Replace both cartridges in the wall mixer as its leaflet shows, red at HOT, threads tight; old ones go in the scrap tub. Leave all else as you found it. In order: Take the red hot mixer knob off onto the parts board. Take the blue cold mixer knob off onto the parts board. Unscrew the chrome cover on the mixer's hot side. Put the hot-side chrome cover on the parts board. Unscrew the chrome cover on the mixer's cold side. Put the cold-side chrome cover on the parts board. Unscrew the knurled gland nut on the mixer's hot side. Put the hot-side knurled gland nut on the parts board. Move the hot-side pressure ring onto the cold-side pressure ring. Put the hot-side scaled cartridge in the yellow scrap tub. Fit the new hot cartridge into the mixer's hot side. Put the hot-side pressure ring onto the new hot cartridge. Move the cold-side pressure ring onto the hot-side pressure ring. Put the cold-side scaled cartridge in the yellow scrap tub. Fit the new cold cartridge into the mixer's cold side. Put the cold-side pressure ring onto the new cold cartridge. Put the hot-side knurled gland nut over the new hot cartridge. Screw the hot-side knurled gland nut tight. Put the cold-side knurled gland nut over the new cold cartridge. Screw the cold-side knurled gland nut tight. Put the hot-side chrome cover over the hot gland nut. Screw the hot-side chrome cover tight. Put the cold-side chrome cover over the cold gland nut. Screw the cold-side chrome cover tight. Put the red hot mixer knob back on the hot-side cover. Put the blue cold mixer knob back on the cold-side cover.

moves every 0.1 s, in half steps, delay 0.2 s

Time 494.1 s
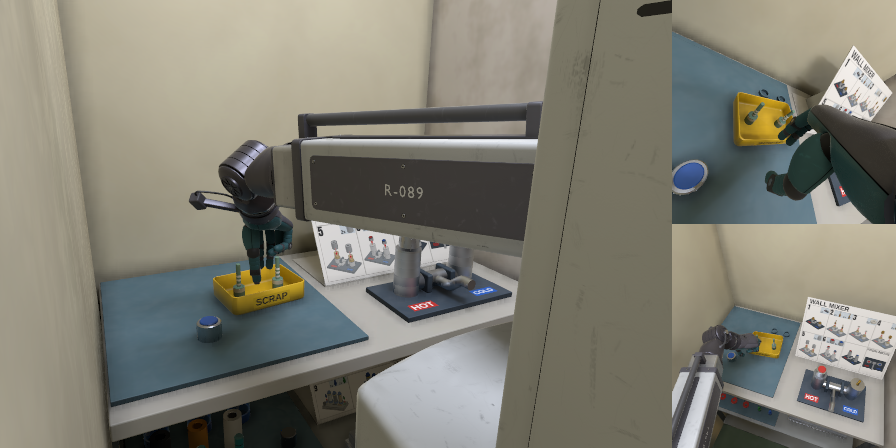C516 R465582444501600501508499600049t515515622i524579623m507580622r492532579l482532571e482530398

R438518464499498502500
R458512476
R481506488
R495502497499500502500
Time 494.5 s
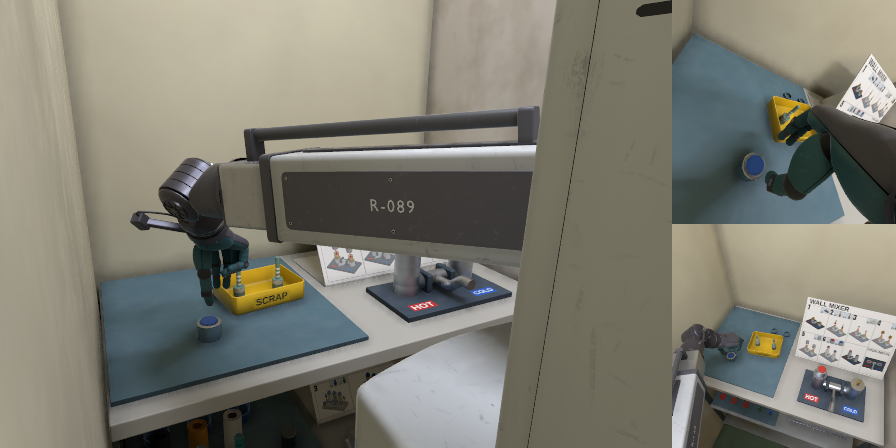C516 R450586434501600501507499600049t515515622i524579623m507580622r492532579l482532571e471534392

hold
hold
hold
hold
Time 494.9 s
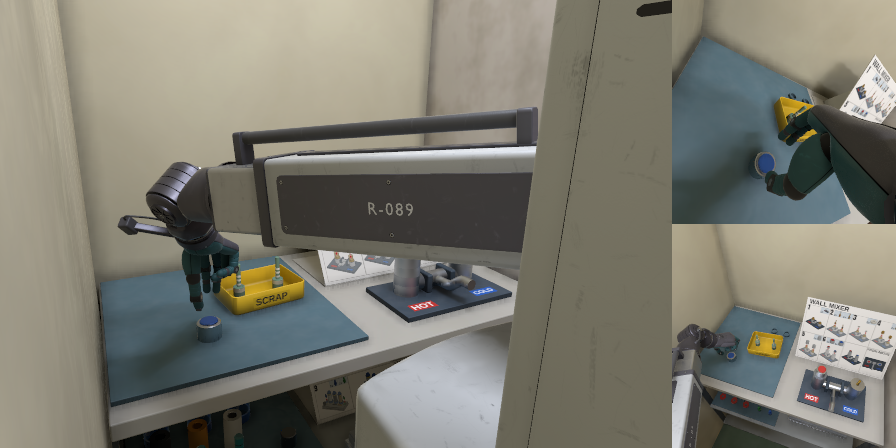C516 R448587433500600501507499600049t515515622i524579623m507580622r492532579l482532571e470534391

R502500504
hold
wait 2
R502512501
R502524501
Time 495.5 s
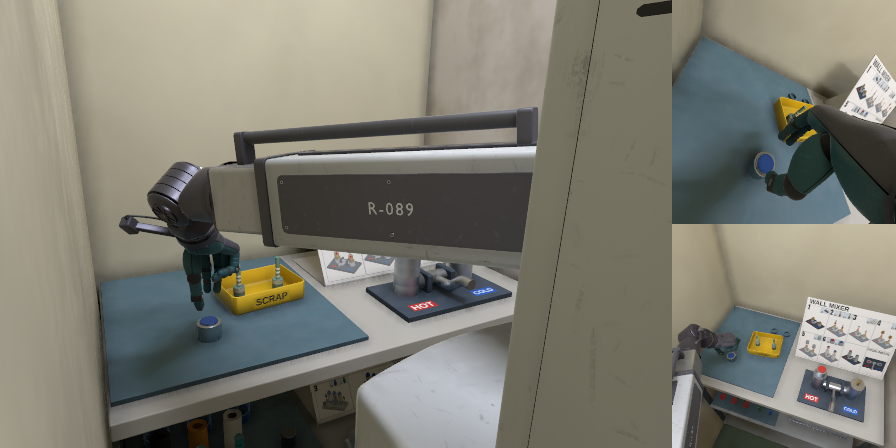C516 R448587433500600500507500600049t515515622i524579623m507580622r492532579l482532571e470534391

R502536501
R501540503t500501500i500498500m500499500
R501544503t500504500i500496500m500496500
R501540503i500498500m500499500r500500499l500500499
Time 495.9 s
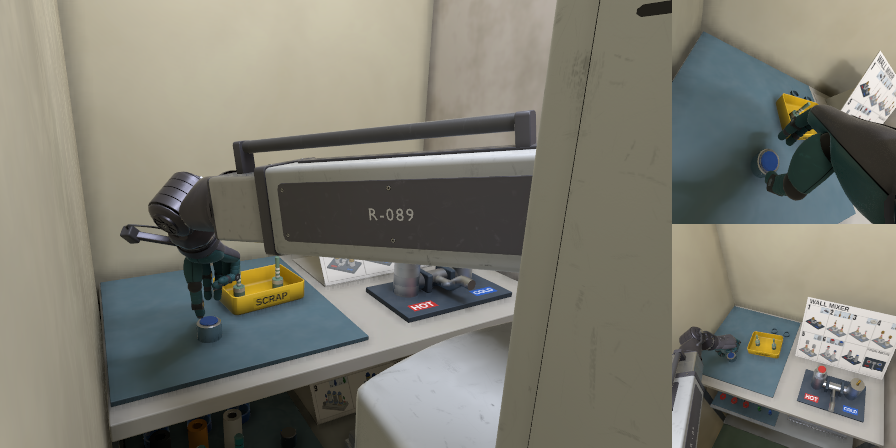C516 R448593433500600500507500600049t515515622i524579623m507580622r492532579l482532571e470539391

R502532501t500500501l500501500
R502522501t500502500i500499500m500498500
Ri500498500l501500500
R501504503t500499499i500499500m500500501l500500501
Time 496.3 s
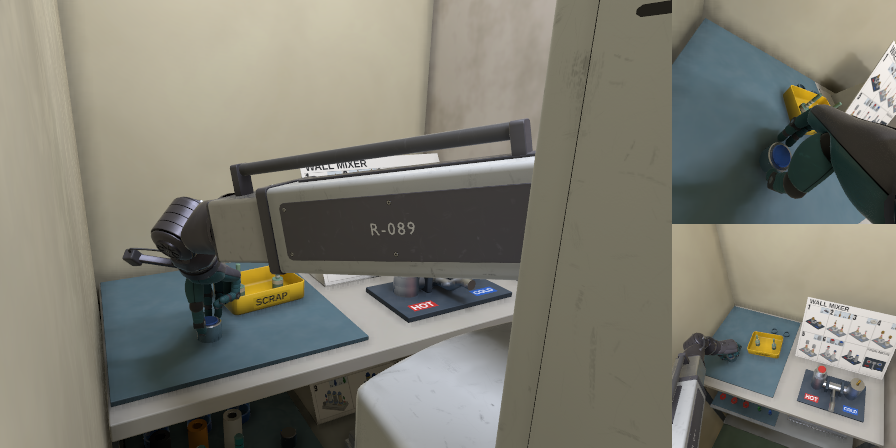C516 R448600433500600501507499600045t515518622i524577623m507578622r492532578l482532570e470545391

Rt500499500i500501500m500501500
Rt500505500i500498500m500498500r500499499l500499500
Rt500499500i500499500m500498500r499500500l500500501
Rt500502500i500496500m500495500
Rt500503500i500496500m500495500
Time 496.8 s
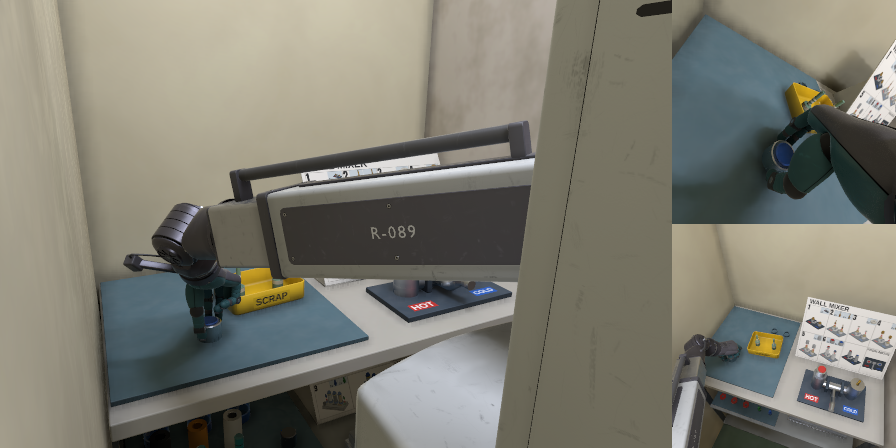C516 R448601433500600500507500600043t515519622i524576623m507577623r492532578l482532570e470546391

Ri500496500
Rt500501500l501500500
Rt500504499r500499498l501500499
Rt500510498i499496500m500495499r501499496l502499497
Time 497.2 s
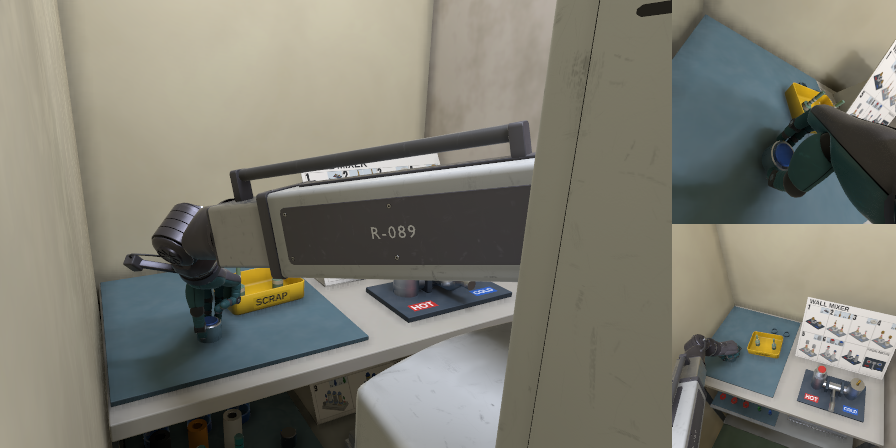C516 R448601433500600500507500600036t515521622i524572623m507572623r491532579l481532571e470545391

Rt501514497i499495499m499494498l502499496
Rr500499496l502499496
Rt501514497i499492499m499491498r500499496l502499496
Rr500499496l501499496
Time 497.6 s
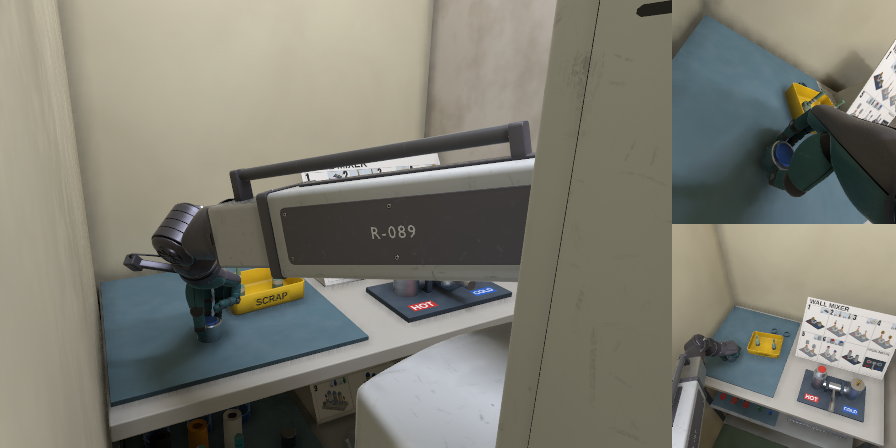C516 R448601433500600500507500600034t515523622i524571623m506572623r492531575l483531567e470545391

R502490501r500499496l501499496
R502474501r500499496l501500496
R504452505t500513497i500494499r500499496
R510432511t500511497i500495499m501493498r500499496l501500498
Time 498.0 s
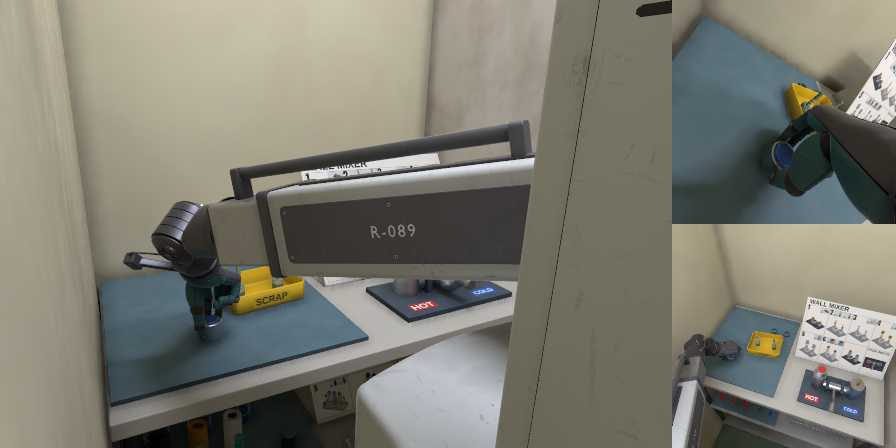C516 R448599433500600501507499600033t515522622i523570623m506571623r492529571l483530562e470543391

R525422520t500510498i500496499m501494498r500499496l500500498
R547424534t500509498r500499496
R568436547t500510498r500500496l500501499
R584456554t500512497i499495499m500493497l500501499
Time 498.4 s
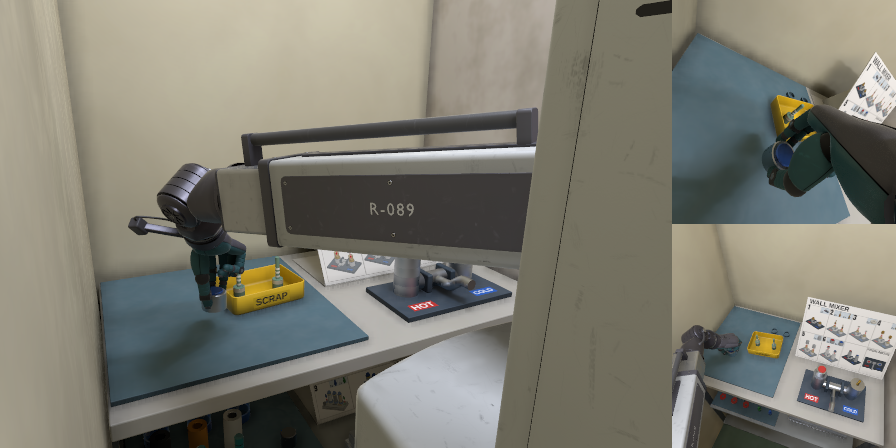C516 R453584437500600500507500600033t515522622i524570623m507571623r492528567l483530559e475531394

R591470559t500514496i499494499m500492497r500500497
R592476560r500500497
R592478560
R594478558t501514497r500501498l501500500
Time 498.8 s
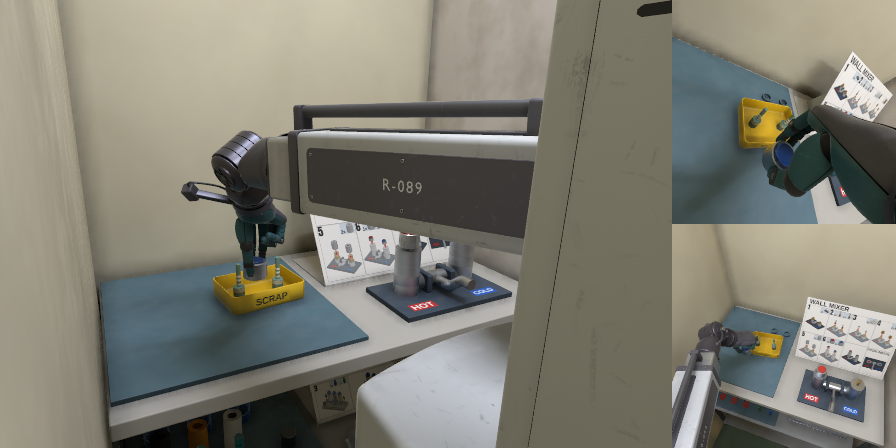C516 R469577447500600500507500600033t515522622i524570623m507571623r492528565l483531557e487526400

R595478559
R595478559
R592478560
R594478558
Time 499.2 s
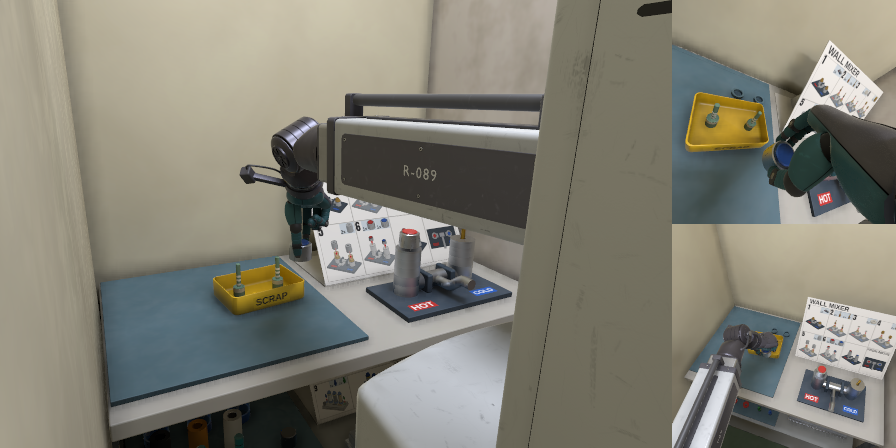C516 R489572459500600500507500600033t515522622i524570623m507571623r492529564l483531556e503522409

R596480555
R598478551
R599478549
R600478548
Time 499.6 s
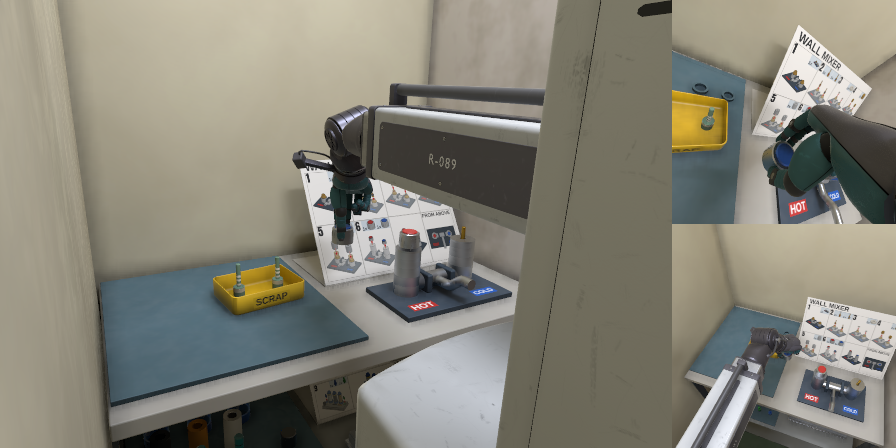C516 R511567471499600500507500600033t515522622i524570623m507571623r492529564l483531556e523517420

R598480547
R598478547
R598478547
R600478548
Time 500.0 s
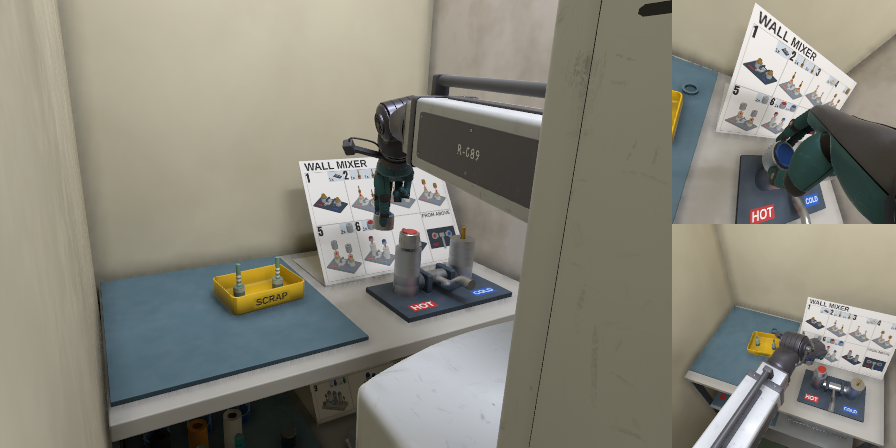C516 R530563479499600500507500600033t515522622i524570623m507571623r492529564l483531556e536514426

R598478547
R598478547
R598482547
R600488548
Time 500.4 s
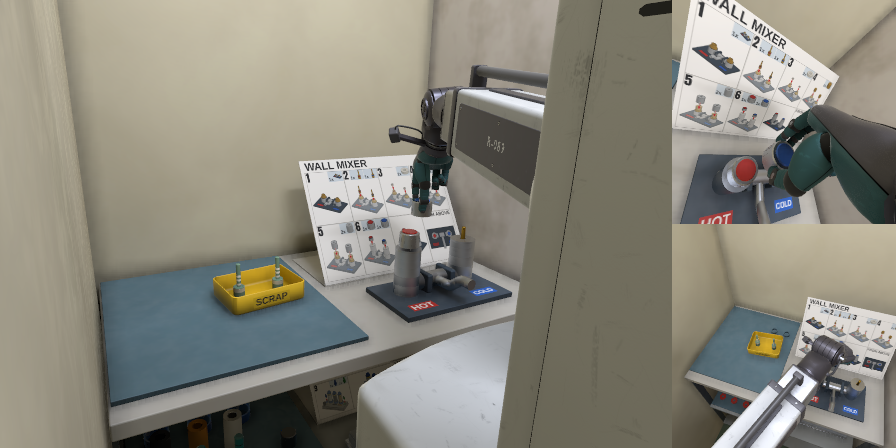C516 R553557490499600500507500600033t515522622i524570623m507571623r492529564l483531556e556510437

R590506541
R572528533
R547542522
R523544512
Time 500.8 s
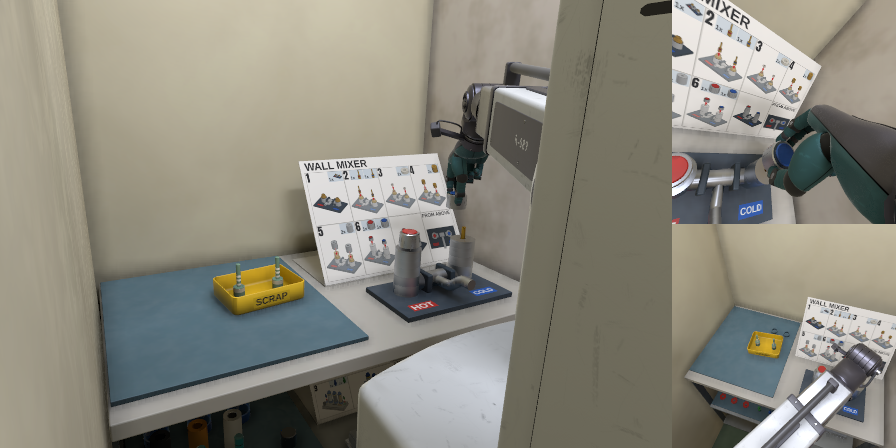C516 R571557497499600500507500600033t515523622i524570623m507571623r492529564l483531556e569509444

R507532504
R502516501
R500504500
Rt502514497i498494499
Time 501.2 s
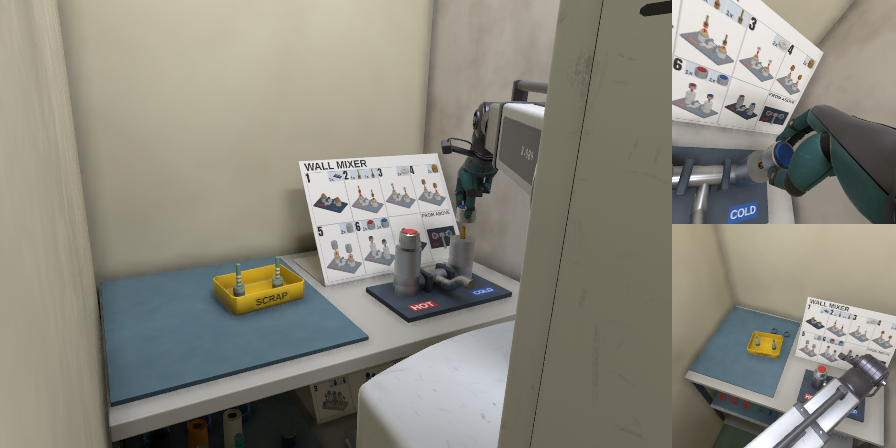C516 R575565499500600500507500600033t515523622i524570623m507571623r492529564l483531556e574516447

hold
hold
hold
R497500501
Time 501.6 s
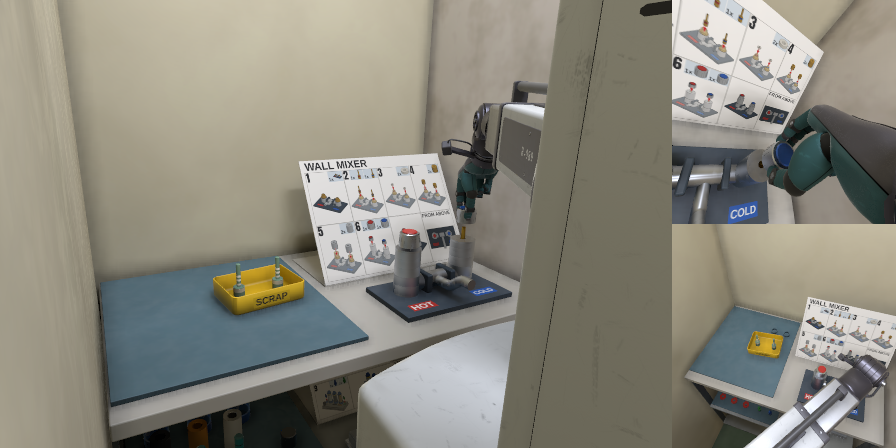C516 R575565499500600500507500600033t516523622i523570623m507571623r492529564l483531556e574516447

hold
hold
hold
R499512502
R498522503
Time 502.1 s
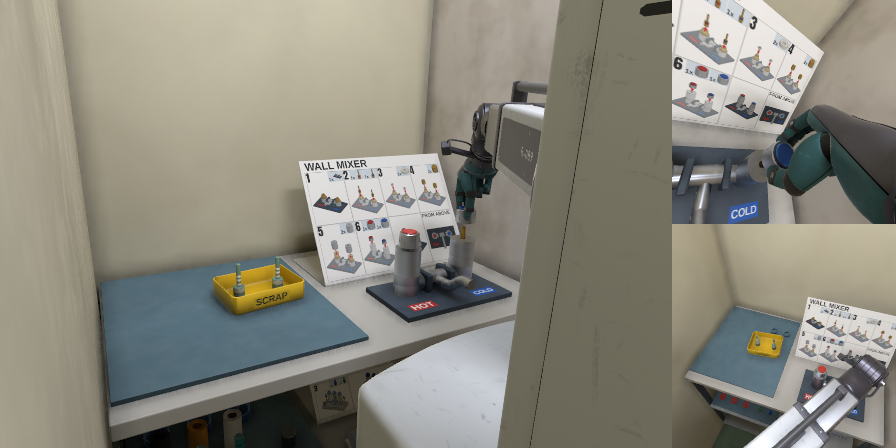C516 R575565499500600500507500600033t516523622i523570623m507571623r492529564l483531556e574516447

R498528503
R501530503
R500526500
R500520500t500514496
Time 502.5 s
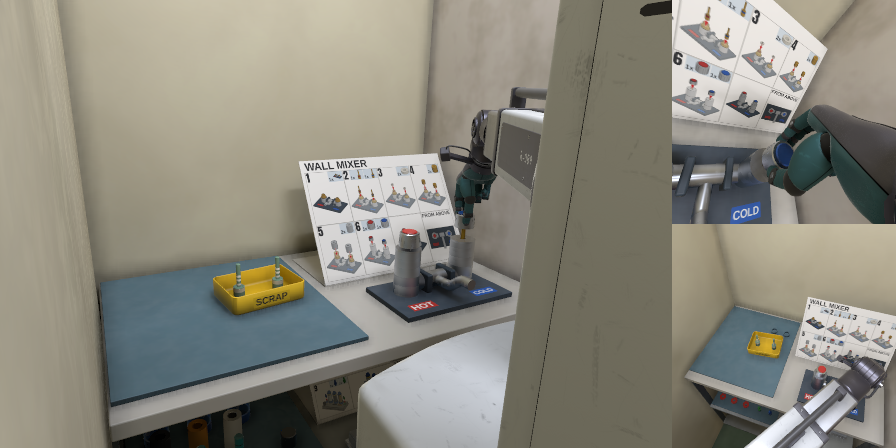C516 R575570500500600500507500600033t516523622i523570623m507571623r492529564l483531556e574520447

R499514502
R499512502
hold
hold
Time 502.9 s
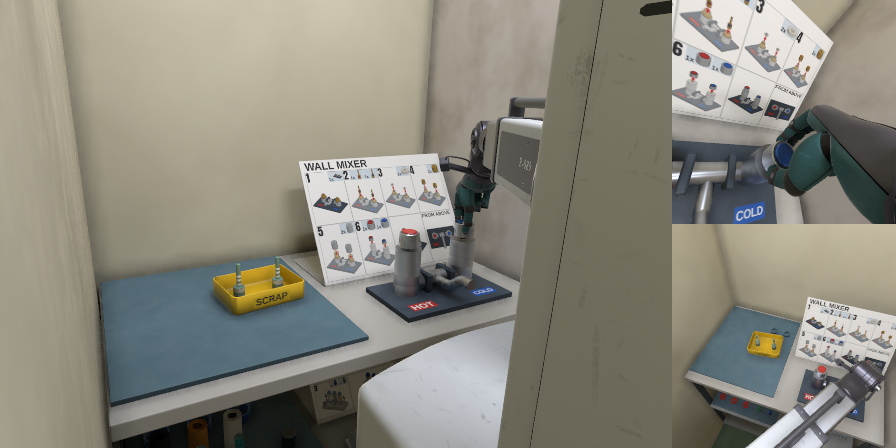C516 R575574500500600500507500600033t516523622i523570623m507571623r492529564l483531556e574523447

hold
Rt500510498i500495500m500494499
R501500503t500503500i500498500m500498500r500500499
Rt500499500i500501500m500501500r500500499
Rr499500500
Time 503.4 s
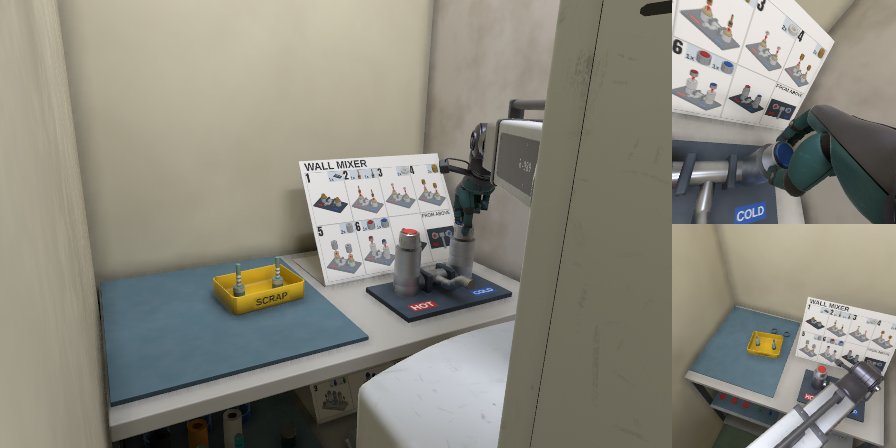C516 R575574499500600500507500600033t516523622i524570623m507571623r492529564l483531556e574523447

Rr499500500
R500498500t500499500i500501500m500501500r500500499
R500486500t500497500i500503500m500503500r500500499
R499472502t500499500i500502500m500502500r500500501l500500501
